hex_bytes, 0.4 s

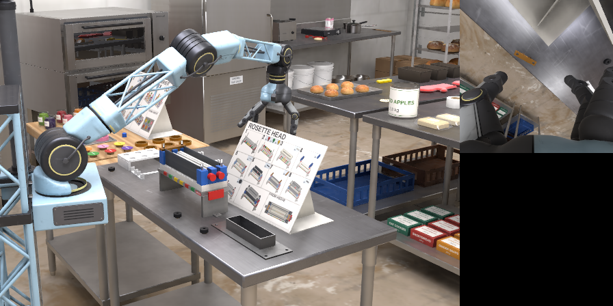R 166 617 2375, -3 100 1, -97 -3 22, 116, tips 0 -71 176, 30 124 157, 0 68 178, -30 124 157. Base. Camera 841, 0 29 96, 100 0 0

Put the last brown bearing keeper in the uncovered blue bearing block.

75F68DCF27F47FCC093CA800800800800800800800800800800800800800800800
